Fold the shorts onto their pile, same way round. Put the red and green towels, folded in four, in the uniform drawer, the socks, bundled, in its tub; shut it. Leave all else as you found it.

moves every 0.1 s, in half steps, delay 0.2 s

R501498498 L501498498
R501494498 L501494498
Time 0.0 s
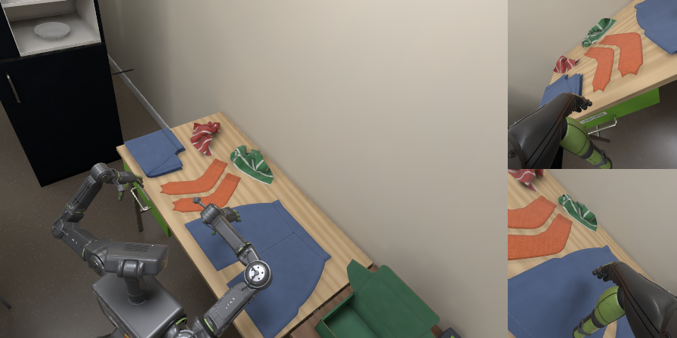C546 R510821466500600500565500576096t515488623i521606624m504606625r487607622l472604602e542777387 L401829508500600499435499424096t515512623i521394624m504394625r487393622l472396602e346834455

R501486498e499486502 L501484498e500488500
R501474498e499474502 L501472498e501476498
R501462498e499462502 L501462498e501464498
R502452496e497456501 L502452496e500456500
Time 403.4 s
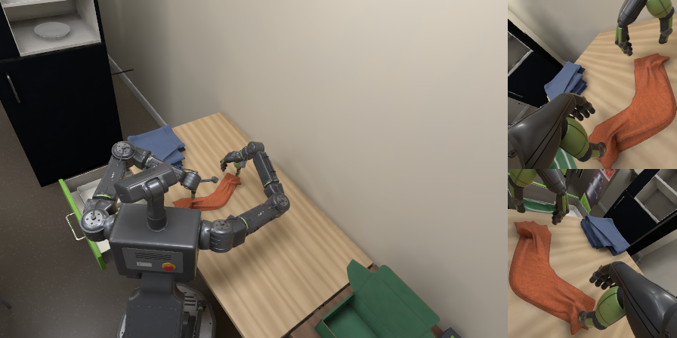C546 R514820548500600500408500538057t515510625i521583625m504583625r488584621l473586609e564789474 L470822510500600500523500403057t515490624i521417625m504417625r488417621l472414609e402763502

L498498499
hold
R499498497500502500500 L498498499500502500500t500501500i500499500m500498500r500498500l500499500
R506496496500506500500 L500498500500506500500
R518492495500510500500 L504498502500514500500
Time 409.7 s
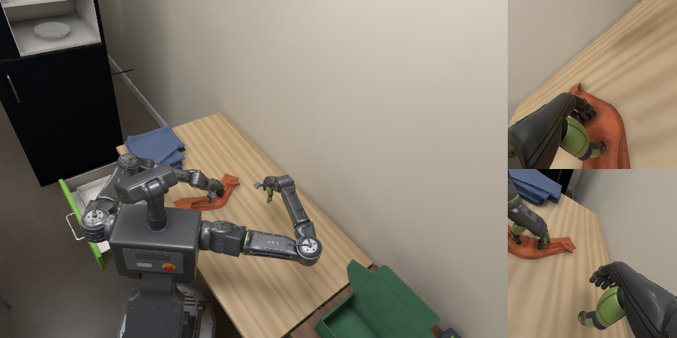C546 R557807504500600500484500599057t515510625i521583625m504583625r488584621l473586609e584766408 L499846522501600501425501434047t514488625i521425626m504426625r488428621l472431609e405780502

Lt500494500i500508499m500505500r500504500l500504500
Lt500493500i500508499m500505500r500504500l500504500
Lt500493500i500507500m500505500r500504500l500504500
L496504498t500492500i500505500m500505500r500504500l500504500
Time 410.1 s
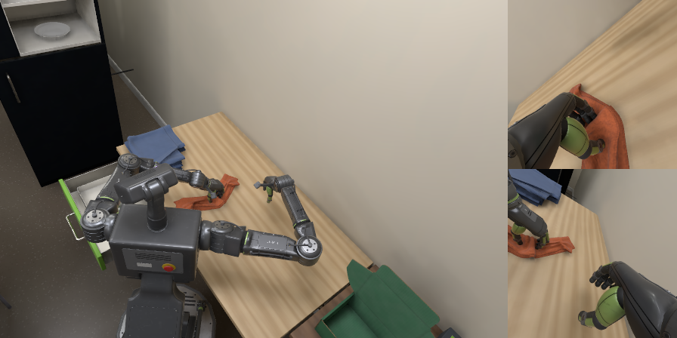C546 R557807504500600500484500599057t515510625i521583625m504583625r488584621l473586609e584766408 L499846522501600501425501434036t515483625i521433626m504432625r488433621l472437609e405780502

Lt501492500i500506500m500505500r500504500l500504500
L496506498t501492499i500507499m500505500r500504500l500504500
Lt500492499i500506499m500505500r500504500l500504500
Lt500492500i500506500m500505500r500504500l500504500
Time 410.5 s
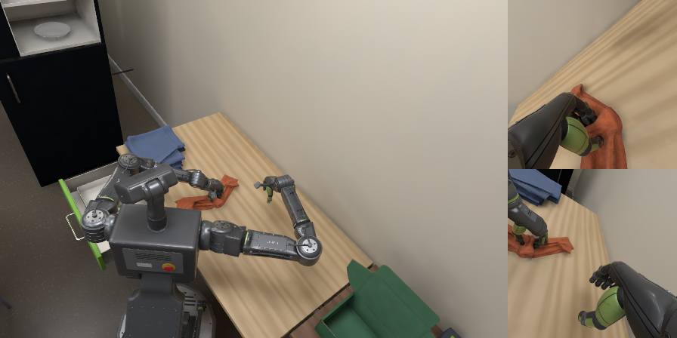C546 R557807504500600500484500599057t515510625i521583625m504583625r488584621l473586609e584766408 L499846522500600501425501434023t515477625i521439626m504438625r488438621l472442609e405780502

Lt500494500i500505500m500505500r500504500l500505500
Lt500493500i500505500m500505500r500504500l500505500
Lt500491499i500507499m500505500r500505500l501505500
Lt500496499m500506500r500505500
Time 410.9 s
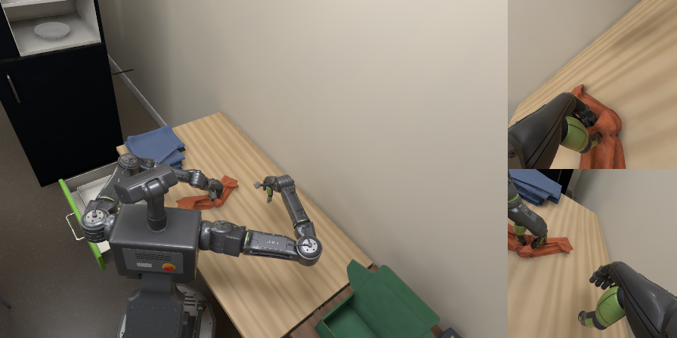C546 R557807504500600500484500599057t515510625i521583625m504583625r488584621l473586609e584766408 L499846522501600501425501434012t515472625i521445626m504443626r488443621l472447609e404780502

Li500507498m500506499r500505500
Lm500507499r500505500
Lt501480495i499509497m500504498r500506500
Lt503466487i498515493m501507495
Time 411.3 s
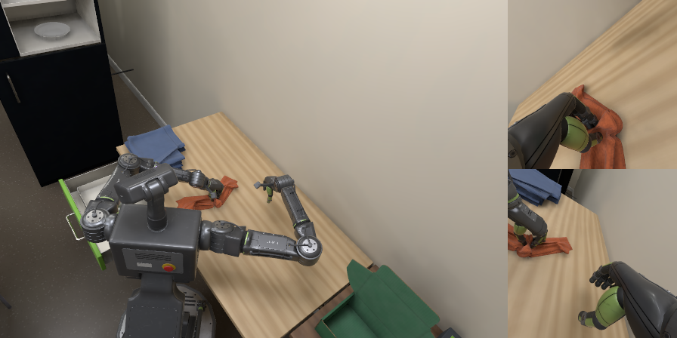C546 R557807504500600500484500599057t515510625i521583625m504583625r488584621l473586609e584766408 L499846522501600501425501434008t515472625i521450626m504448626r488448622l473451609e404780502

Lt505455479i497521489m501510493
Li497522489
hold
Lt505457479i497523489m501511495
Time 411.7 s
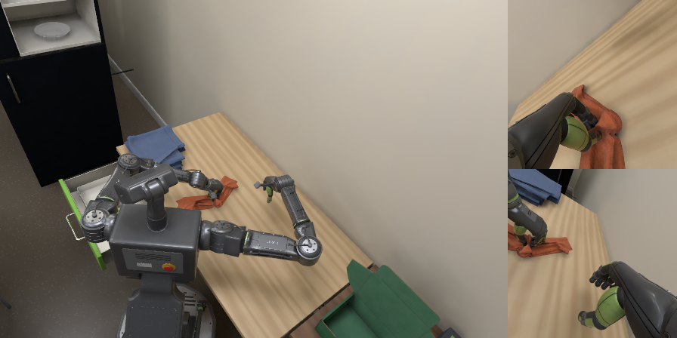C546 R557807504500600500484500599057t515510625i521583625m504583625r488584621l473586609e584766408 L499846522501600501425501434004t515469625i521449626m504449625r487451623l473451609e404780502

Li497524488
Lm501512494
Lt505456478i497524488
hold
Lm502512494
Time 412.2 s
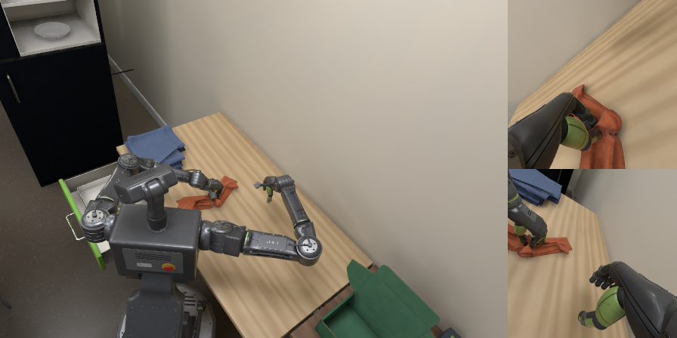C546 R557807504500600500484500599057t515510625i521583625m504583625r488584621l473586609e584766408 L499846522501600501425501434003t515468625i521450626m504449626r487451623l473451609e404780502

L496508498
hold
L496506498
hold
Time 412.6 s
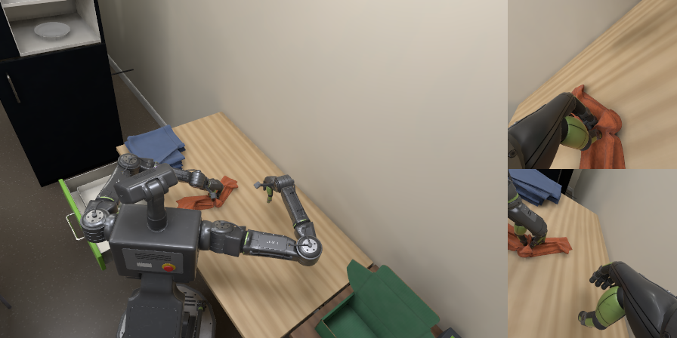C546 R557807504500600500484500599057t515510625i521583625m504583625r488584621l473586609e584766408 L499846522501600501425501434003t516468625i521450626m506450626r487451623l473451609e404780502

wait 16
L498490499
L499480497
L498464499
L496448500500500500500
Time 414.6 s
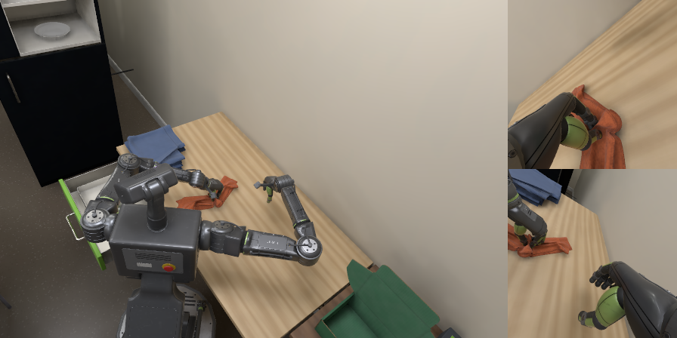C546 R557807504500600500484500599057t515510625i521583625m504583625r488584621l473586609e584766408 L499845522500600500425500434003t516468625i521450626m507450626r487451623l473451609e404779502

R497496496 L496442500
L496444500499500502500
L497442501e503464499
L498442504e501464498
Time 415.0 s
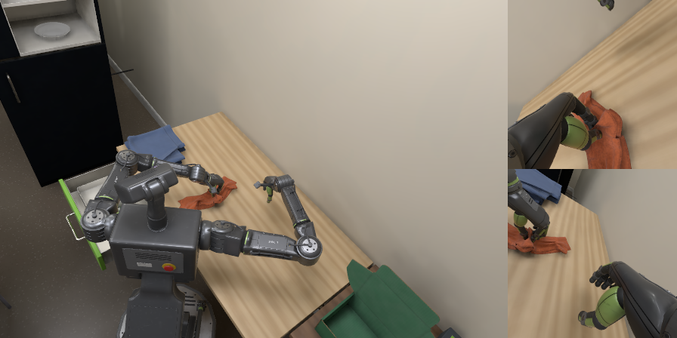C546 R557807504500600500484500599057t515510625i521583625m504583625r488584621l473586609e584766408 L498836522500600500425500434003t516468625i521449626m507450626r487451623l473451609e403774503

L498444504e499466497
L496446505500498500500
L495442506500496500500
L496444509500496500500
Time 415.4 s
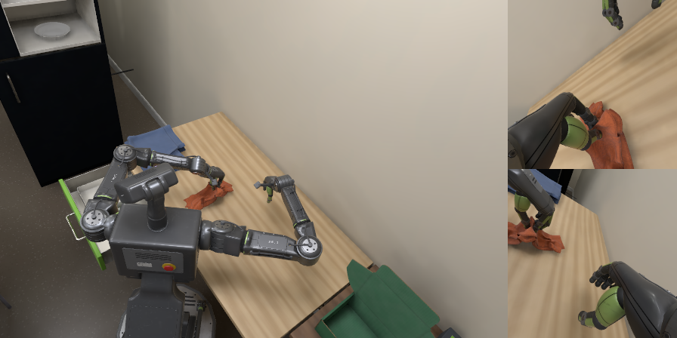C546 R557807504500600500484500599057t515510625i521583625m504583625r488584621l473586609e584766408 L498824523500600500425499434003t516468625i521449626m507450626r487451623l473451609e403767502

L495446511500496500500
L497446512500496500500
L497446516500496500500
L496448518500494500500
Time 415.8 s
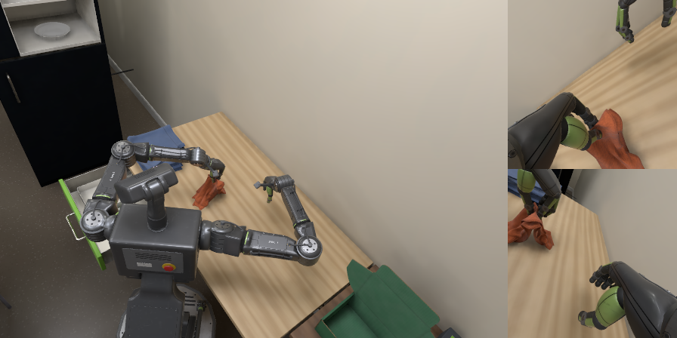C546 R557807504500600500484500599057t515510625i521583625m504583625r488584621l473586609e584766408 L497812525500600500427499432003t516468625i521449626m507450626r487451623l473451609e402761502

L495450524500490500500e512472493
L497456530500486500500
L500462538500482500500
L502468543500480500500
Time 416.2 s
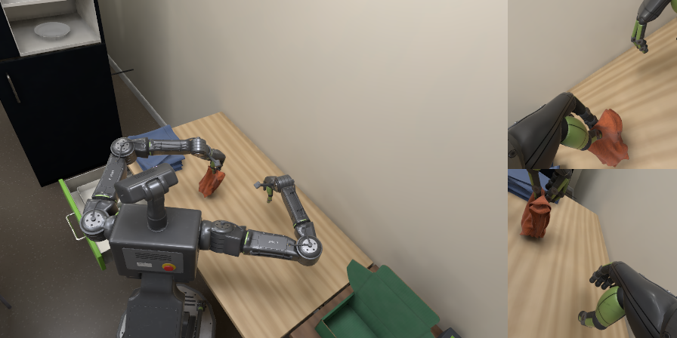C546 R557807504500600500484500599057t515510625i521583625m504583625r488584621l473586609e584766408 L497801530499600500430499428003t516468625i521449626m507450626r487451623l473451609e404756501

L503476546500478500500
L503480546503480499500
L502486538503484499500
L501490527500490500500
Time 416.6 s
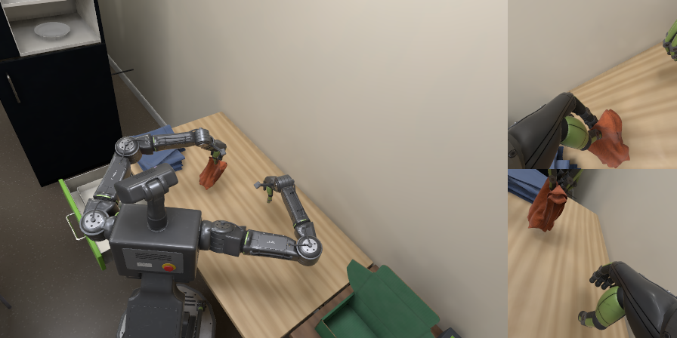C546 R557807504500600500484500599057t515510625i521583625m504583625r488584621l473586609e584766408 L498795540499600499442499419003t515468625i521449626m507450626r487451623l473451609e409753499

L499494513500494500500
hold
hold
hold
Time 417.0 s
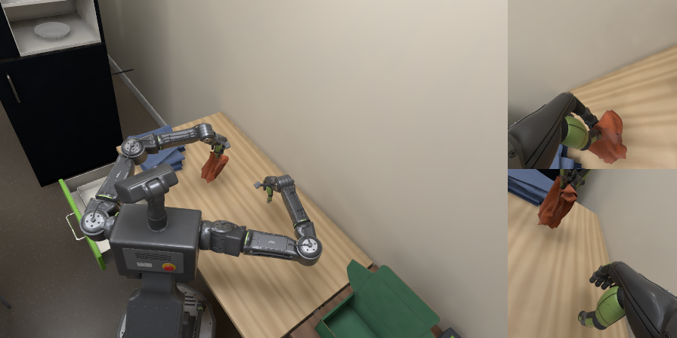C546 R557807504500600500484500599057t515510625i521583625m504583625r488584621l473586609e584766408 L499793546500600499449499414003t515468625i521450626m507450626r487451623l473451609e414753498

hold
hold
hold
hold
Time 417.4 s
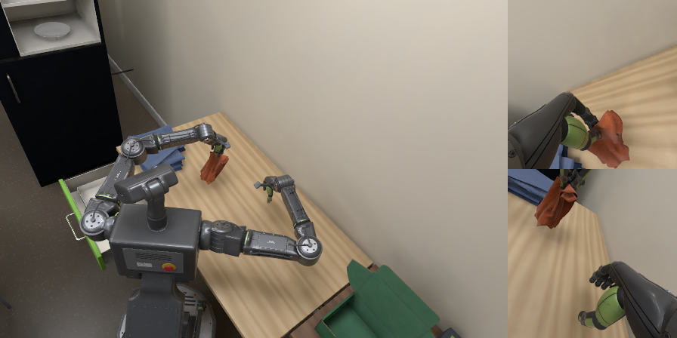C546 R557807504500600500484500599057t515510625i521583625m504583625r488584621l473586609e584766408 L498793546500600499449499414003t515468625i521450626m507450626r487451623l473451609e414753498

hold
hold
hold
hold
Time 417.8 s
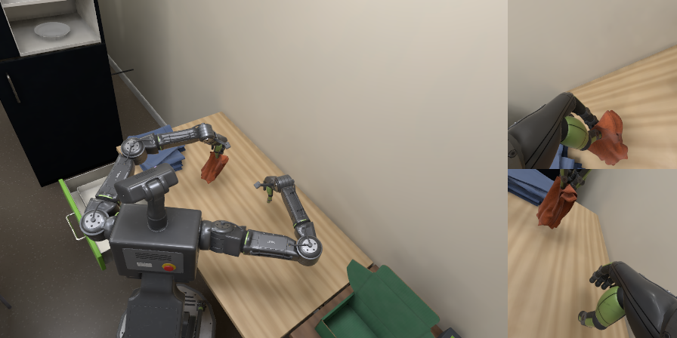C546 R557807504500600500484500599057t515510625i521583625m504583625r488584621l473586609e584766408 L498793546500600499449499414003t515468625i521450626m507450626r487451623l473451609e414753498

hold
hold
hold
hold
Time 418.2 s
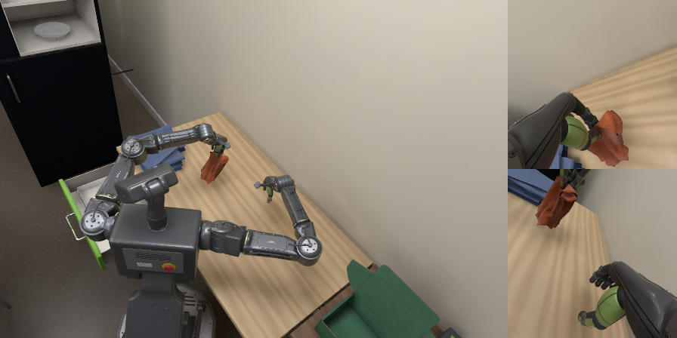C546 R557807504500600500484500599057t515510625i521583625m504583625r488584621l473586609e584766408 L498793546500600499449499414003t515468625i521450626m507450626r487451623l473451609e414753498

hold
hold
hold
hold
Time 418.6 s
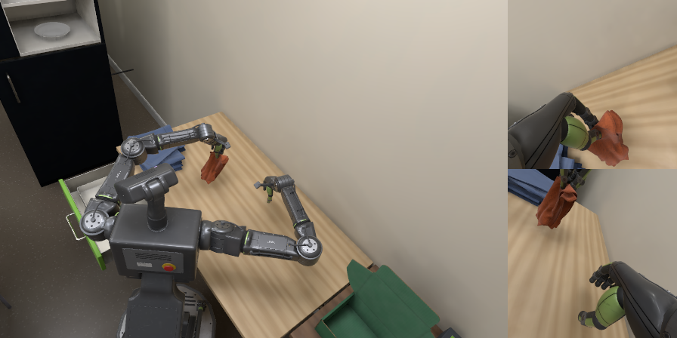C546 R557807504500600500484500599057t515510625i521583625m504583625r488584621l473586609e584766408 L498793546500600499449499414003t515468625i521450626m507450626r487451623l473451609e414753498

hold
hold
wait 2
L497502505503500499500
L498506514506500496500
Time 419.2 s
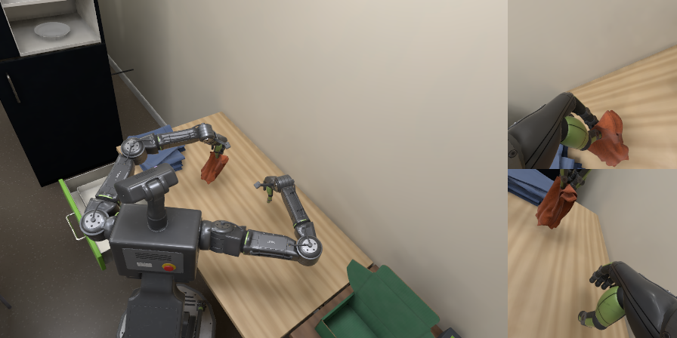C546 R557807504500600500484500599057t515510625i521583625m504583625r488584621l473586609e584766408 L498793546500600499449499414003t515468625i521450626m507450626r487451623l473451609e414753498

L494512522509498495500
L491518524512496493500e487506505
L489526519516496490500e477508507
L489530508518496491500e472522509
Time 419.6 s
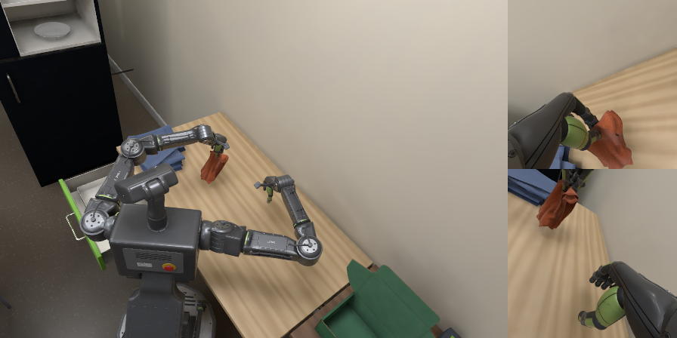C546 R557807504500600500484500599057t515510625i521583625m504583625r488584621l473586609e584766408 L498795550502600504450505414003t515468625i521450626m507450626r487451623l473451609e413754499

L488532492516498490500e467538513
L484530482515498492500
L483528474514500493500
L484526473511500494500
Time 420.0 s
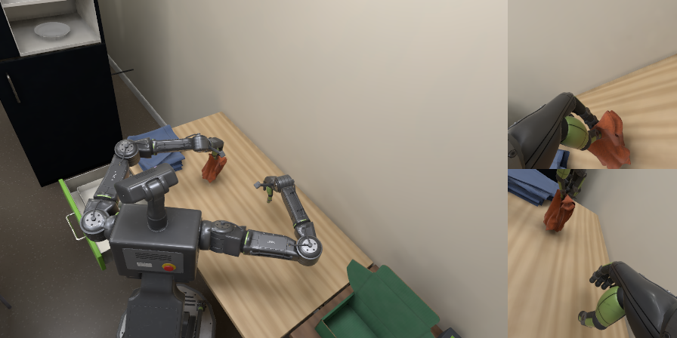C546 R557807504500600500484500599057t515510625i521583625m504583625r488584621l473586609e584766408 L496802552509598517453519414003t515467625i521449626m507449626r487451623l473451609e406759501

L485526471507500494500
L485526471506500496500
L485524471506500496500
L486524469506500496500
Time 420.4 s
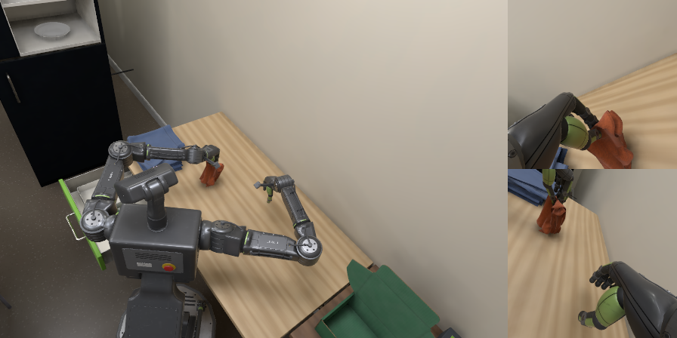C546 R557807504500600500484500599057t515510625i521583625m504583625r488584621l473586609e584766408 L493808546513596524454528416002t515467625i521449626m508449626r487451623l473451609e399763502

L486524469
L488524470504500497500
L488524470506500496500
L485524471505500498500e491510500
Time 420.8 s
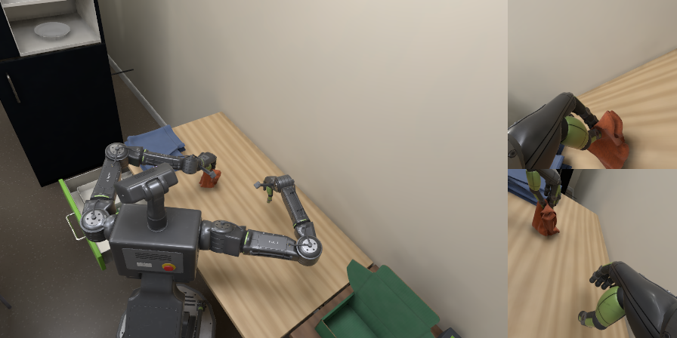C546 R557807504500600500484500599057t515510625i521583625m504583625r488584621l473586609e584766408 L491814540516595528454532417002t515467625i521449626m508449626r487451623l473451609e395766503

L485524471505500498500
L488524470505500498500
L488526470504500497500
L488524470504500497500
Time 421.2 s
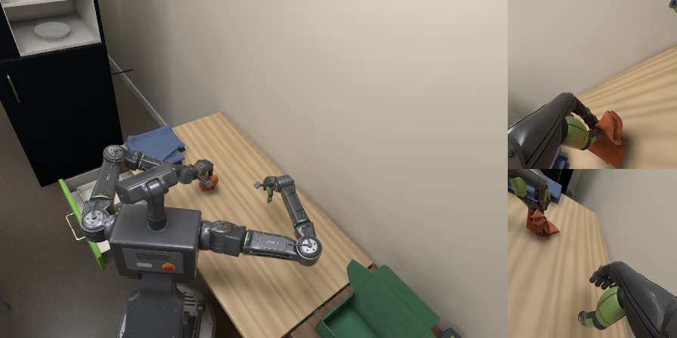C546 R557807504500600500484500599057t515510625i521583625m504583625r488584621l473586609e584766408 L488820534518593532455537419002t515467625i521449626m508449626r487451623l473451609e392770503

L488526470505500498500
L488526470505500498500
L488526470504500497500
L487524472504500497500
